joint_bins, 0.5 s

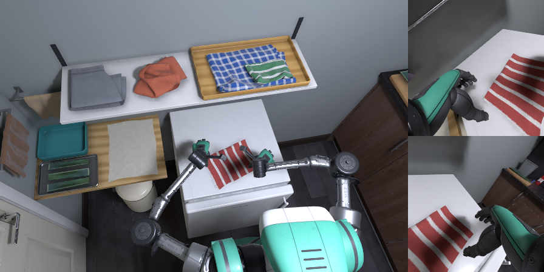R joints 105 28 -98 113 62 -107 143, 485 -72 120, 19 10 -98, 53 -85 2, 81, tips 15 -1 125, 21 95 126, 4 95 126, -13 96 122, -28 95 107. L joints 87 59 -75 110 68 -63 45, 547 162 132, -2 -14 -99, -98 21 -1, 82, tips 15 1 125, 21 -96 126, 4 -96 126, -13 -96 122, -28 -95 107. Torso joints 237. Base. Camera 18 328 1360, 45 -12 -88, -19 -98 4

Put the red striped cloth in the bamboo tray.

139 118 114 128 138 134 144 222 128 128 128 128 128 128 128 128 128 128 128 128 128 128 128 125 112 132 92 172 144 44 224 128 128 128 128 128 128 128 128 128 128 128 128 128 128 128 128 128 128 128
